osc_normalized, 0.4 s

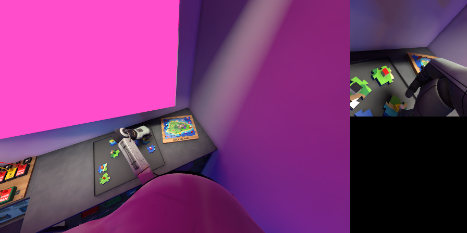R 535 314 63, 4 -2 -100, 87 -49 4, 15, tips 19 32 148, 21 80 150, 8 52 89, -14 48 80. Base. Head 9 50. Camera 106 12 868, 64 10 -76, 15 -99 0

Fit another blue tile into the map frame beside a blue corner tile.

[0.001, 0.002, -0.150, 0.000, 0.000, 0.000, 0.87, 0.000, 0.027, 0.000, 0.004, -0.032, 0.001, 0.000, 0.000, 0.000, 0.000, 0.000, 0.000, 0.000, 0.000, 0.000, 0.000, 0.000]
